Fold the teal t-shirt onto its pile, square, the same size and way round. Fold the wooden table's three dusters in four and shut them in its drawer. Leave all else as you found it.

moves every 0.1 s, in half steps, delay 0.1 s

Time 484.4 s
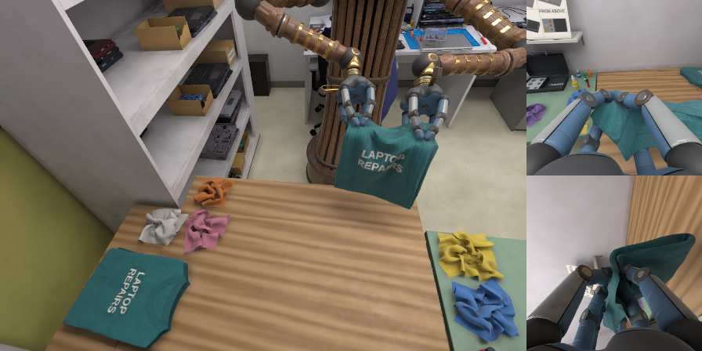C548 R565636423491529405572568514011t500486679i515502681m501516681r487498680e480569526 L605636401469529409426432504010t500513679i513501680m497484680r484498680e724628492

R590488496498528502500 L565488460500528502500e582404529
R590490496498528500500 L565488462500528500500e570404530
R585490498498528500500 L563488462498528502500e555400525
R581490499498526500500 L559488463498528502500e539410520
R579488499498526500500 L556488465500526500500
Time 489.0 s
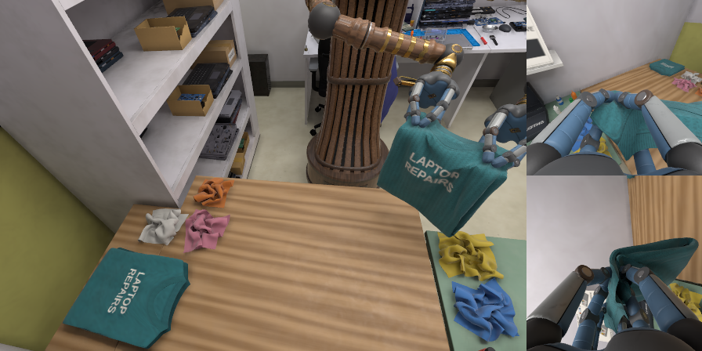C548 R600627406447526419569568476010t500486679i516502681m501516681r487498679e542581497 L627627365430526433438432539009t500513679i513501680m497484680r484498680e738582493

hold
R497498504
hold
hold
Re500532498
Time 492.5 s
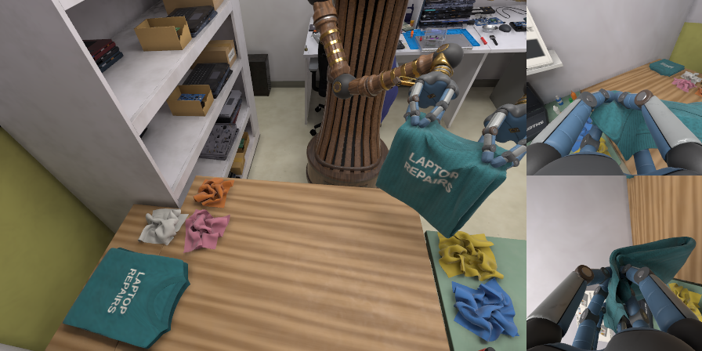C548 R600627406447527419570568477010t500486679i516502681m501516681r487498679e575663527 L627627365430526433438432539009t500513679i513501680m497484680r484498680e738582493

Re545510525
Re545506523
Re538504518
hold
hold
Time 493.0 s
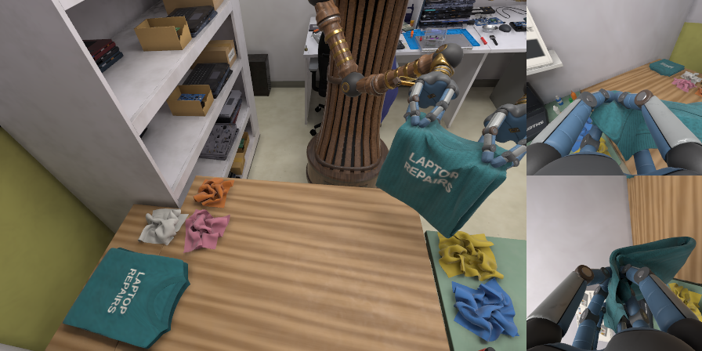C548 R600627406447526419570568477010t500486679i516502681m501516681r487498679e587666534 L627627365430526433438432539009t500513679i513501680m497484680r484498680e738582493

hold
hold
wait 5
B502500498
B506500496
B509499494
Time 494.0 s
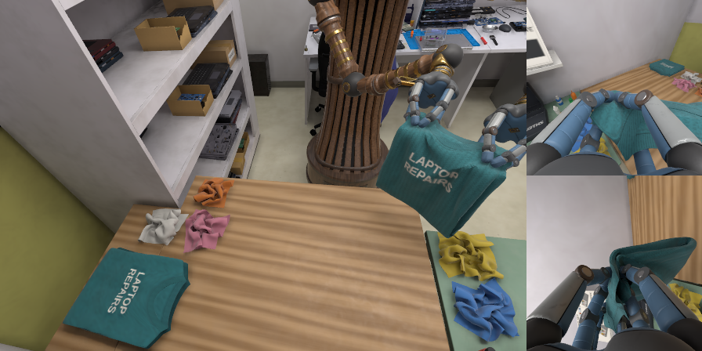C548 R599627406447526419569568476010t500486679i516502681m501516681r487498679e587667534 L626627365430526433438432539009t500513679i513501680m497484680r484498680e737582492

B512499492
B515499489
B518499487
B520498485
B523498483
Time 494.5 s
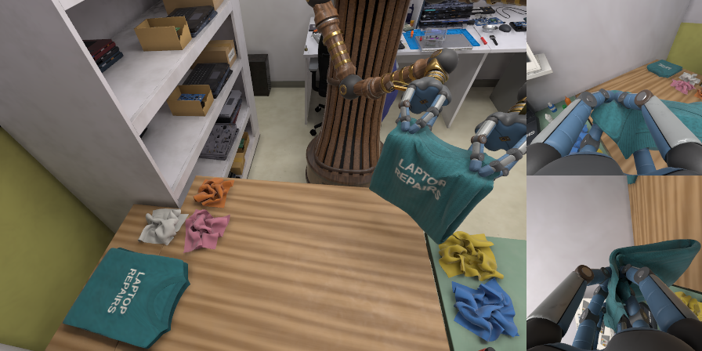C548 R590627400444526421568568473010t500486679i516502681m501516681r487498679e582667528 L615627358428526436439432541009t500513679i513501680m497484680r484498680e731582481

B526498481
B529497479
B531497477
B533497476
B535497474
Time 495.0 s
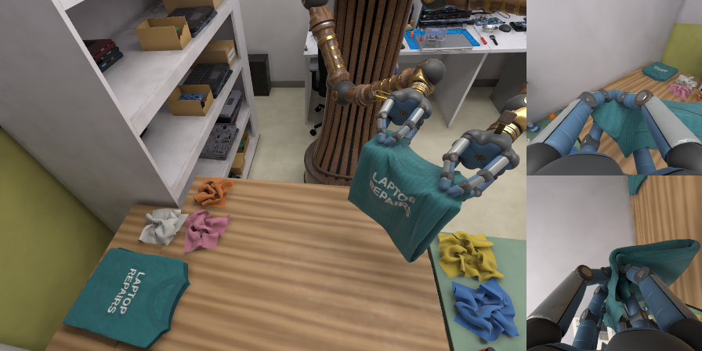C548 R569627389438526426566568468010t500486679i516502681m501516681r487498679e571667517 L591627344423526441443432545009t500513679i513501680m497484680r484498680e715582458

B537497472
B539496471
B541496470
B543496469
B544496468
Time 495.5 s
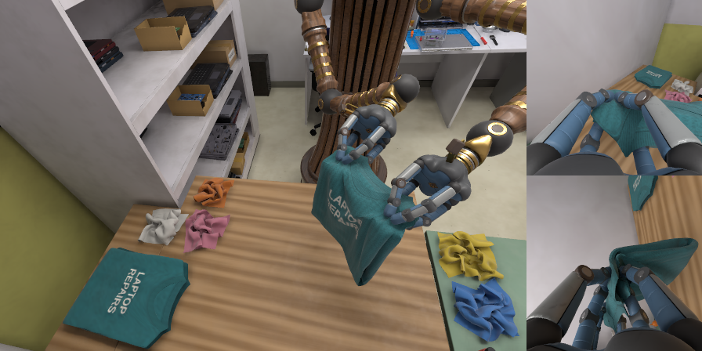C548 R538627375430526433562568461010t500486679i516502681m501516681r487498679e553667503 L555627329417526450448432551009t500513679i513501680m497484680r484498680e691582429

B545496467
B545495467
B546495466
B546495466
B547496465
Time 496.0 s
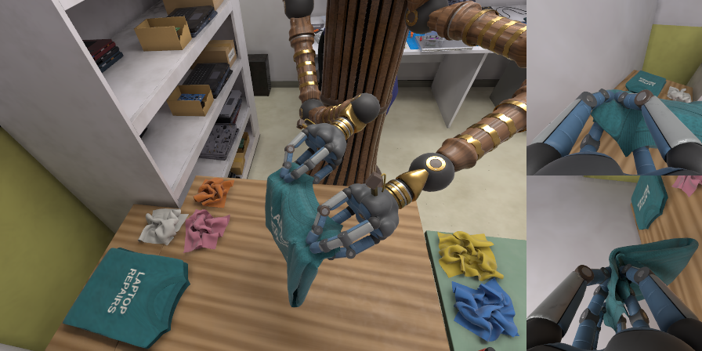C548 R499627363422526443557568454010t500486679i516502681m501516681r487498679e531667488 L510627315412526461455432558009t500513679i513501680m497484680r484498680e658582397

B547496465
B547495466
B546495466
B546495466
B545496467
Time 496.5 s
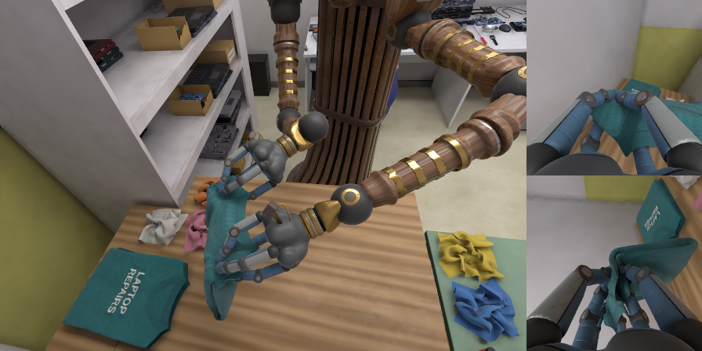C548 R458627357415526453550568447010t500486679i516502681m501516681r487498679e506667476 L462627307407526473463432563009t500513679i513501681m497484680r484498680e620582369

B544496468
B543496469
B542496470
B540496471
B538496471
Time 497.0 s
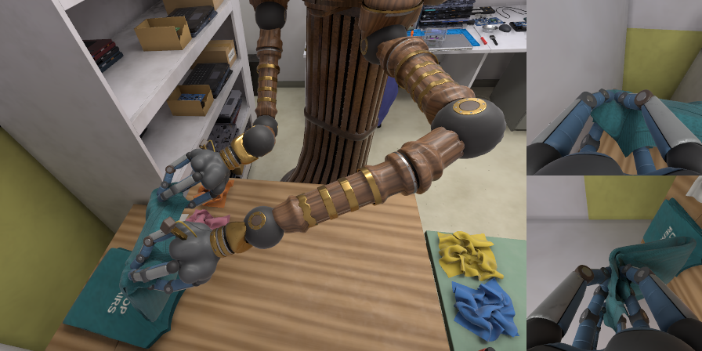C548 R419627355410526464543568441010t500486679i516502681m501516681r487498679e482667468 L417627306405526485471432567009t500513679i513501681m497484680r484498680e581582347

B536497473
B534497475
B532497477
B529497478
B527498480
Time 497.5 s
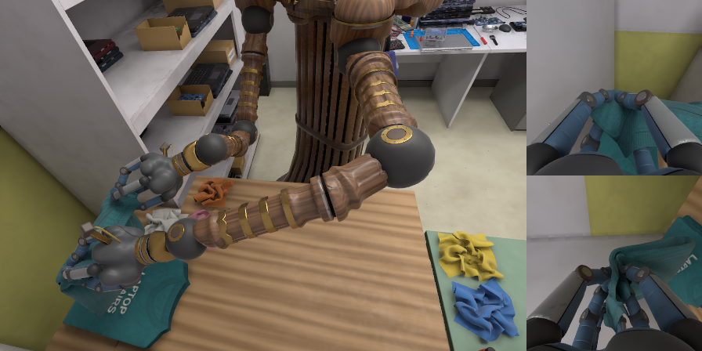C548 R387627358407526474537568437010t500486679i516502681m501516681r487498679e461667464 L380627309403526495478432570009t500513679i513501681m497484680r484498680e548582334

B525498482
B522498484
B519499486
B516499488
B513499490
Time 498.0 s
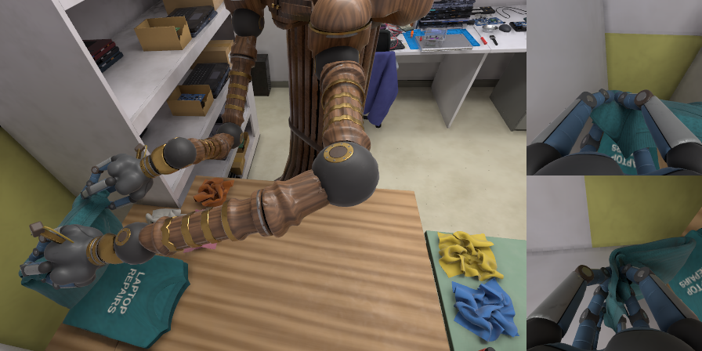C548 R366627362406526480533568434010t500486679i516502681m501516681r487498679e447667462 L356627313403526501483432571009t500513679i513501681m497484680r484498680e525582326

B509499493
B506500495
B504500497
hold
hold
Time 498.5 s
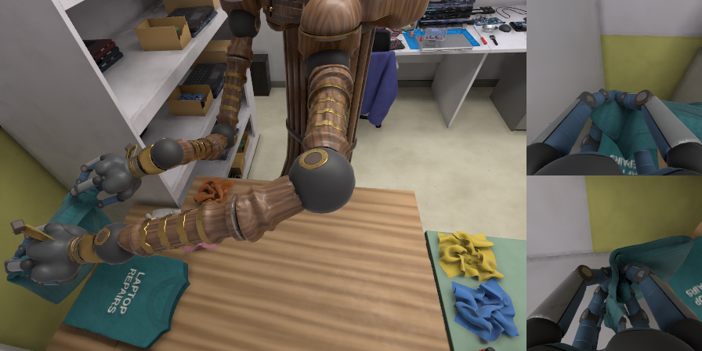C548 R358627364405526482531568433010t500486679i516502681m501516681r487498679e442667462 L347627316403526504485432572009t500513679i513501681m497484680r484498680e516582324

hold
hold
hold
hold
hold
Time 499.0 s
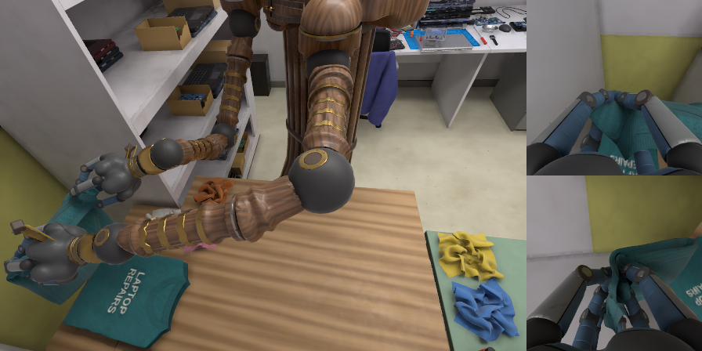C548 R358627364405526482531568433010t500486679i516502681m501516681r487498679e442667462 L347627315403526504485432572009t500513679i513501681m497484680r484498680e516582324

hold
hold
hold
hold
hold
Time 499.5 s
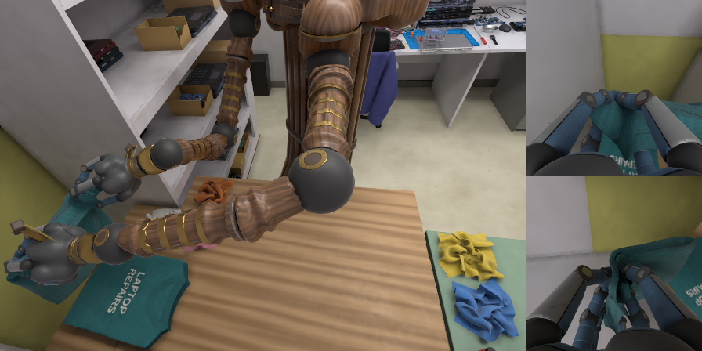C548 R358627363405526482531568433010t500486679i516502681m501516681r487498679e442667462 L347627315403526504485432572009t500513679i513501681m497484680r484498680e516582324

hold
hold
hold
hold
hold
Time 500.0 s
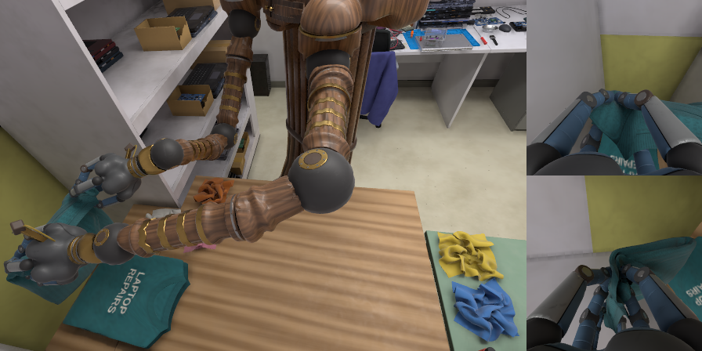C548 R358627363405526482531568433010t500486679i516502681m501516681r487498679e442667462 L347627315403526504485432572009t500513679i513501681m497484680r484498680e516582324

hold
hold
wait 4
R492510501 L494510501
R484524499 L484524499
R476534498 L476534496
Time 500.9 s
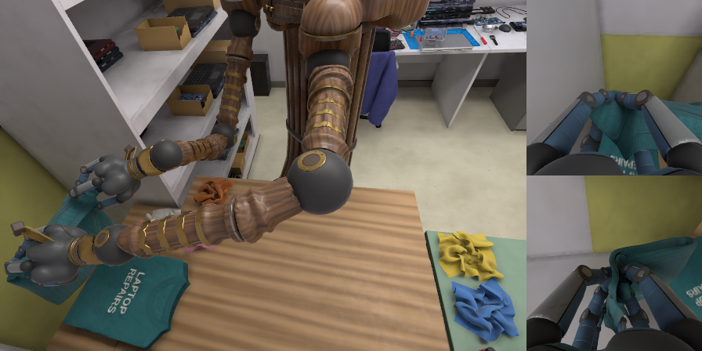C548 R357629363405526482531568433010t500486679i516502681m501516681r487498679e442667462 L346629315403526504485432572009t500513679i513501681m497484680r484498680e515583324

R472538496 L474538496500498500500
R472538496 L474538496
R474540498 L475540494
R474538498 L475538494500498500500
R474538496 L476538496
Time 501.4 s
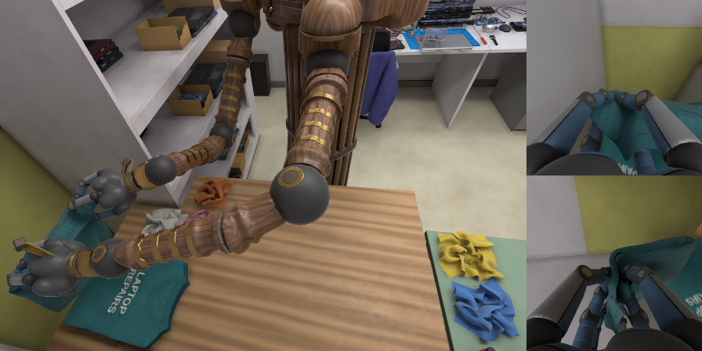C548 R349640361405526483531568433010t500486679i516502681m501516681r487498679e440668464 L338640313403526503484432571009t500513679i513501681m497484680r484498680e508593326

R476534496 L478532497
R480528499500498500500 L482526497
R489514502 L490514500
hold
R503496505500500500500
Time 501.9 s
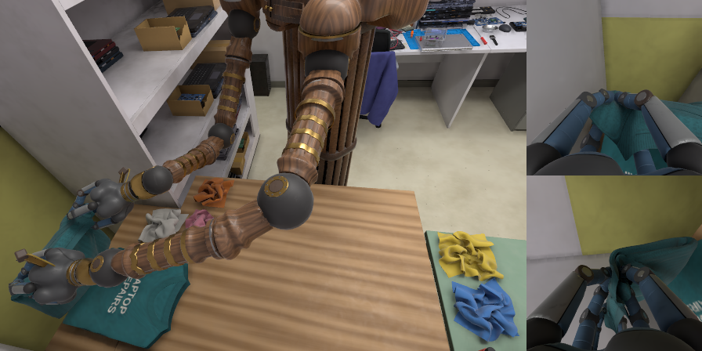C548 R344648360405526482531568434010t500486679i516502681m501516681r487498679e438669466 L333648312403526503484432571009t500513679i513501681m497484680r484498680e501600328

hold
hold
hold
hold
hold
hold
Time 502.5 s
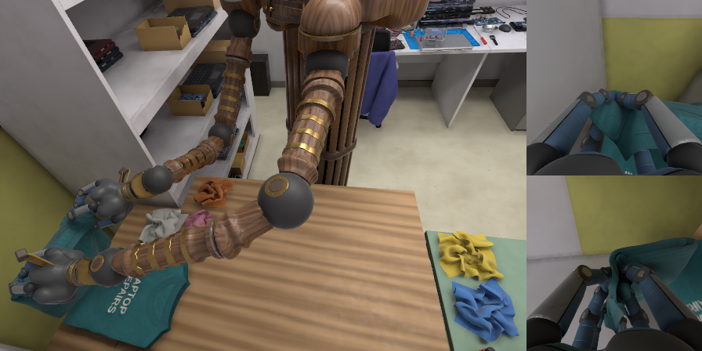C548 R344648360405526482531568434010t500486679i516502681m501516681r487498679e438669466 L333648312403526503484432571009t500513679i513501681m497484680r484498680e501600328

hold
hold
hold
R502508502 L502506502
R502518502 L504516503
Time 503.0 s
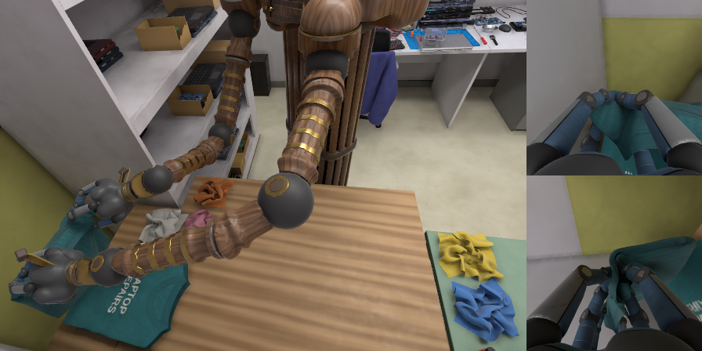C548 R344648360405526482531568434010t500486679i516502681m501516681r487498679e438669466 L334648312403526503484432571009t500513679i513501681m497484680r484498680e501600328

R504522503 L504522503
R506522503 L506524501500498498500
R508522503500500498500 L508524501
R510522502 L510522502498500498500
R514524500500502498500 L514522500
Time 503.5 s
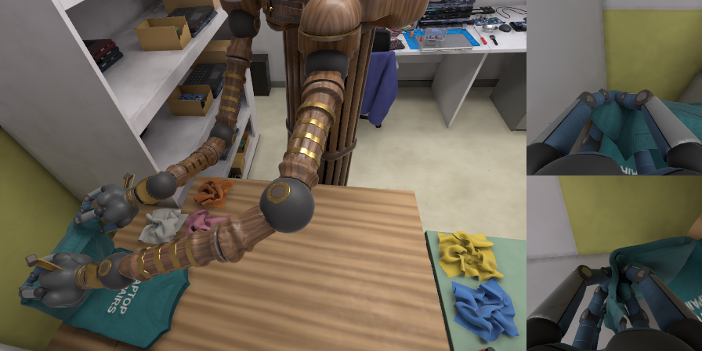C548 R345655359405527482532568434010t500486679i516502681m501516681r487498679e439671467 L335655311404527502482432571009t500513679i513501681m497484680r484498680e502605329

R518524499500502498500 L518522499500500498500
R525522498500500498500 L523522498500500498500
R529522497501500496500 L527520496501500496500
R531520495501500496500 L531520495
R531520495 L532520493498500498500
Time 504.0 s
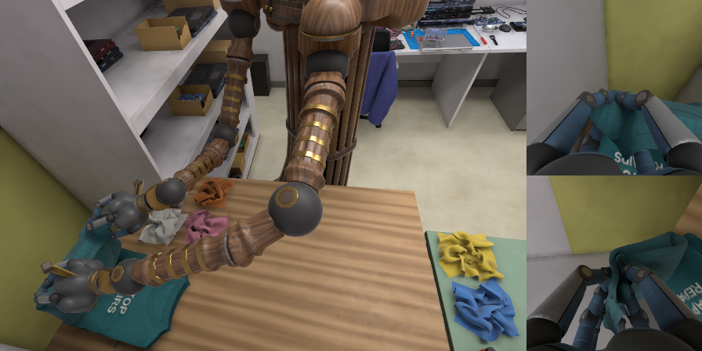C548 R352662358406529483533568434010t500486679i516502681m501516681r487498679e442672467 L341662310404529502481432571009t500513679i513501681m497484680r484498680e505607328

R529522497501500496500 L529522495499500496500
R527522496 L527522494
R527522494501500496500 L527520496500502498500
R527522494 L527520496501502496500
R525518496498500498500 L525520494
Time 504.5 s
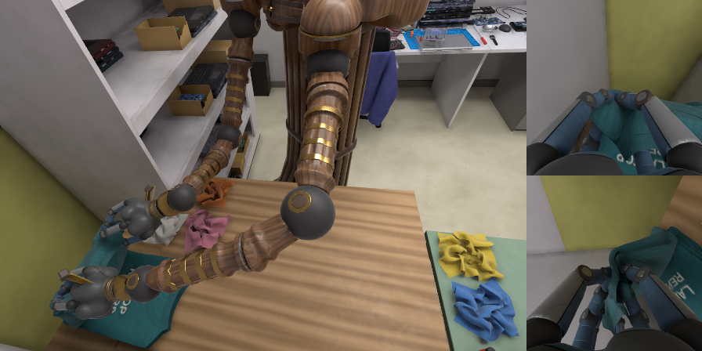C548 R359669355407532483535567435010t500486679i516502681m501516681r487498679e445673467 L349669307405532502479433571009t500513679i513501681m497484680r484498680e511610327

R525520498501500496500 L525520496498500498500
R525520498 L525520496499500496500
R523518496500500498500 L523516496
R521516497 L521514495500502498500e500500500
R519514497501498496500 L519514497500502498500
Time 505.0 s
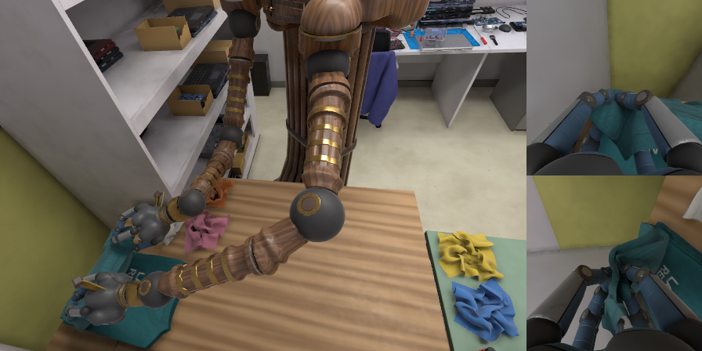C548 R366675353408534483537567435010t500486679i516502681m501516681r487498679e448673467 L355675305406535502477434572009t500513679i513501680m497484680r484498680e516611326

R518514499 L517512497500500498500
R516512499 L516512499500500498500
R510506500 L510504500
hold
hold
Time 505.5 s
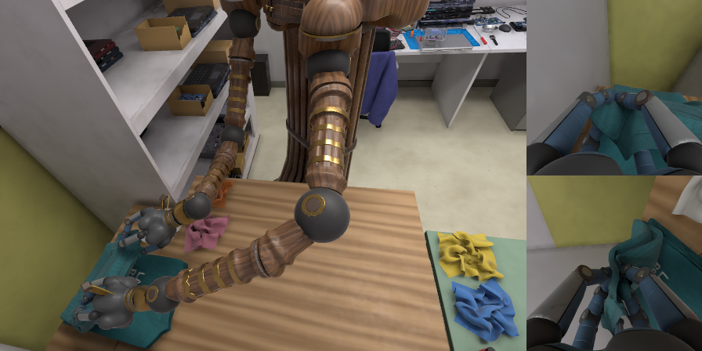C548 R370678352408536482538566436010t500486679i516502681m501516681r488498679e449673466 L359678304407536503477434571009t500513679i513501680m497484680r484498680e518611326

hold
hold
hold
R502496502 L502496500
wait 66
R510504502498500498500 L510504502
R518512501 L518512499498500498500
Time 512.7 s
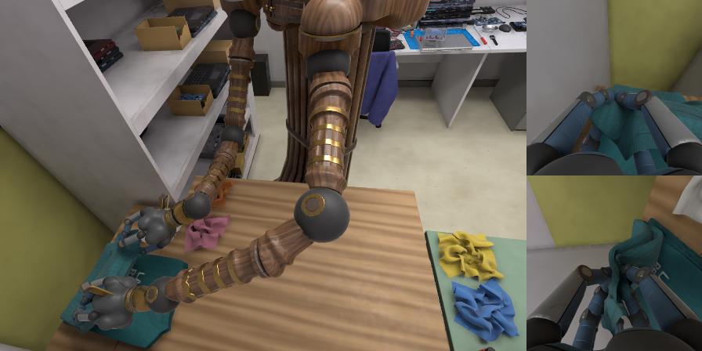C548 R369678352408536482538566436010t500486679i516502681m501516681r488498679e449673466 L359678304407536503477434571009t500513679i513501680m497484680r484498680e518611326

R522516500500500498500 L523516498499500496500
R523518498501500496500 L523516498
R525520496501500496500 L523518498501502496500
R527522496501500496500 L525522496
R527522496501500496500 L527522494499500496500
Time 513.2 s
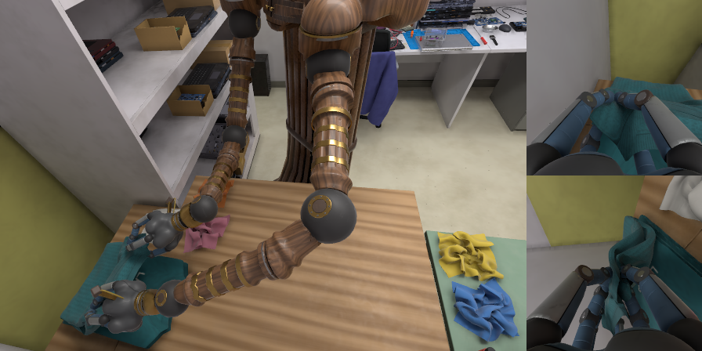C548 R375683350409538482540565436010t500487679i516502681m501516681r488498679e452674466 L365683302408538503475435572009t500513679i513501680m497484680r484498680e521611325

R527524496501500496500 L529526495499500496500
R529526495501500496500 L527524494501500496500
R529526495501500496500 L527526494501502496500
R527526494499500496500 L527526494499502496500
R525528496501500494500 L527528494499500496500
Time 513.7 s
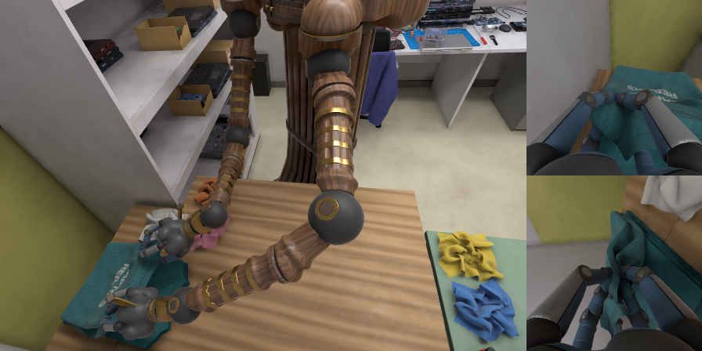C548 R383691348411541482543564436010t500487679i516502681m501516681r488498679e454673465 L372691300409542504474436572009t500513679i513501680m497484680r484498680e525613325

R525528496 L527528494501500496500
R527526496501500496500 L525526494501500496500
R525526496 L523526494
R521526495501500496500 L523524496499500496500
R521524495 L521524495
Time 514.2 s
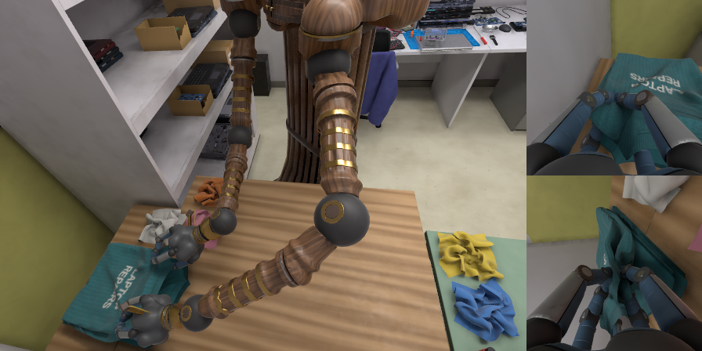C548 R390699346412544483545563437010t500487679i516502681m501516681r488498679e457672463 L379699298410544504472437572009t500513679i513501680m497484680r484498680e528616326

R521520497499500496500 L519522497501500496500
R519520497 L519520497
R512516498500500498500 L515514496
R508508501 L508508499
hold
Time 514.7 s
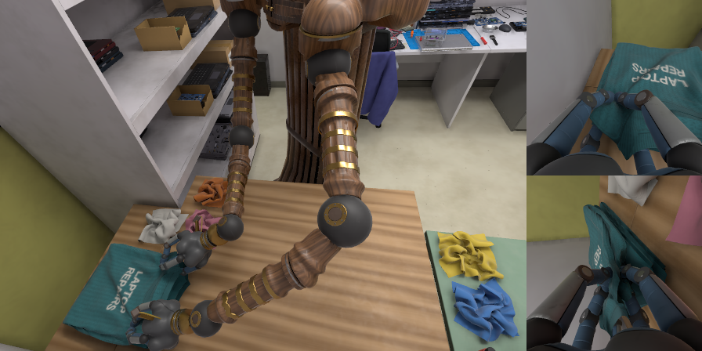C548 R395706344413547483546562437010t500487679i516502681m501516681r488498679e459671461 L384706296412547504470437572009t500513679i513501680m497484680r484498680e530619326

L499496504498500498500
hold
hold
L502498502
hold
L502498502
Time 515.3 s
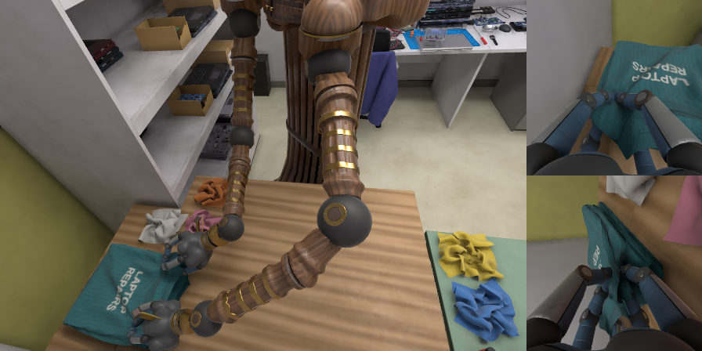C548 R395706344413547483546562437010t500487679i516502681m501516681r488498679e459671461 L384706296412547504470438572009t500513679i513501680m497484680r484498680e530618326

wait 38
R500498502500500498500t500519488i467498478m499468478r527502481 Lt500481488i470499479m503530480r530502480
R499498504501500496500t500506493i483498487m499484487r512502490 L500498502500500498500t500495494i486499488m503515488r515502489
R499498504501500496500t500488499i507498496m499507496r489502498 L499498504501500496500t500513499i510499497m503492497r493502497
R499500504501498496500t500480500i518498498m499518498r478502500 L499498504499500496500t500520500i521499499m503482499r482502499
R499500504501498496500t500478502i520498499m499519499r476503502 L501496504499500496500t500521501i523498500m503480500r481502500
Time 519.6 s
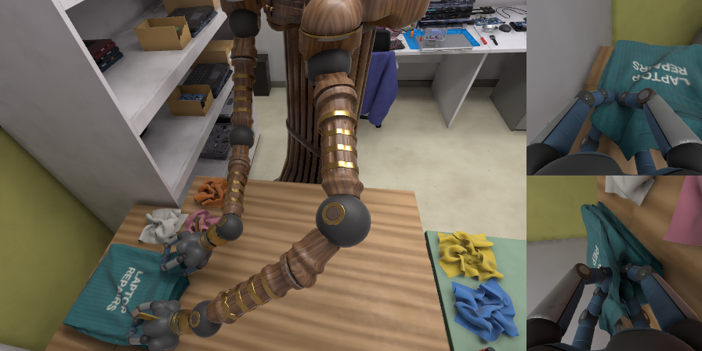C548 R395706344414549483548562437014t500484677i518502679m501518679r486498677e459671461 L384707296413549504469438572013t500516677i515502678m497483678r482499678e529617326

R499498506501500496500m499515501r482501502 L499496504501500494500t500513501i518499501m502483501r485501501
R499496504501500494500t500496501i506499501m500506501r494500501 L499498504501500494500t500504501i507500501m501494501r495500501
R499498504501500494500t500501500i500500501m500501501 L499500504499500494500t500499501i500500501
R499498504501500494500m500499500r502500500 L499498504499500494500t500498500m500502500
R499498504501500494500 L499498504499500496500
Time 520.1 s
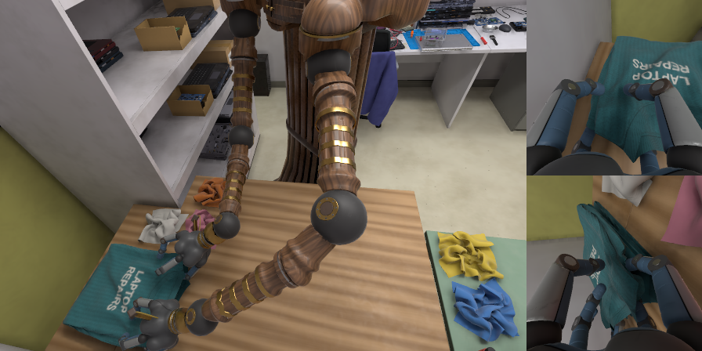C548 R395707344417553483551560438053t500464679i536500679m500536679r464500679e459671462 L384707296415553504466440572053t500536679i537500679m500463679r465500679e526612325

R499498504501500496500t500501500m500499500 L499498504499500496500m500501500r501500500
R499500504501500496500 L499498504499500494500
R497498504501500496500
R497498504501500496500 L499498504501500496500
R499498504501500496500 L500498502501500496500
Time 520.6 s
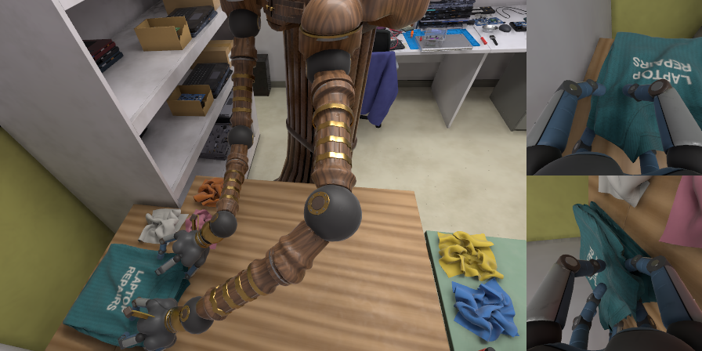C548 R394707345419557483554558439050t500465679i535500679m500535679r465500679e458671461 L384707297418557503463442572050t500535679i535500679m500465679r465500679e523607324

R499498504501500496500 L499496504499500496500
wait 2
L502498502
hold
R502498502
R506498503 L506498503
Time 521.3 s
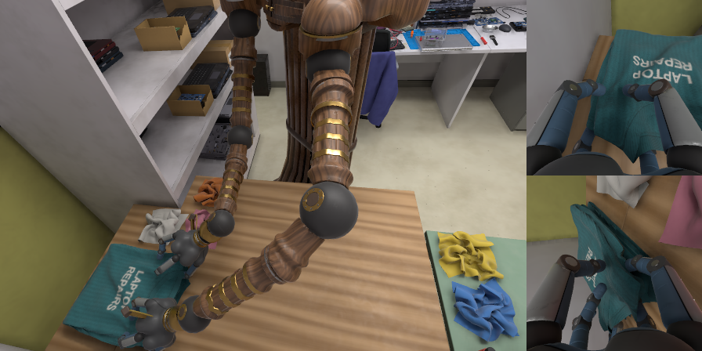C548 R394707345421559484555557439050t500465679i535500679m500535679r465500679e458671461 L384707297419559503461443573050t500535679i535500679m500465679r466500679e521604324

R510498502500500498500 L510498502500500498500
R514498500501500496500 L512498500
R516498501 L512498500500500498500
R516500501500500498500e512492488 L516498499501500496500r499500500
R516500499501500496500 L516498499499500496500
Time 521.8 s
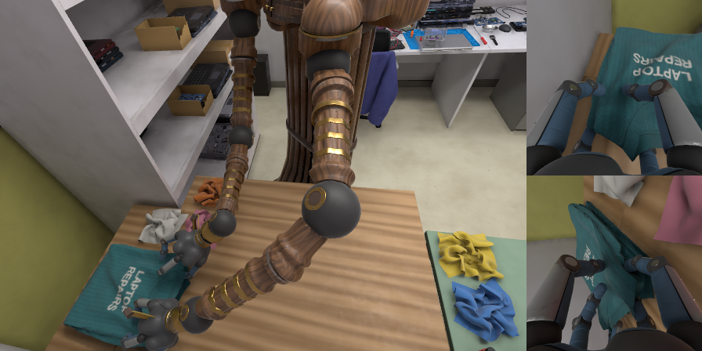C548 R397708345422560484556556439050t500465679i535500679m500535679r465500679e459670461 L386708296420560503461443572050t500535679i535500679m501465679r466500679e522603324

R518498499501500496500 L516498501499500496500
R516498501501500496500 L516500501501500496500
R516498501 L516498499501500496500
R516498499500500498500 L514498498m499500500
R514498498500500498500 L512498500498502498500
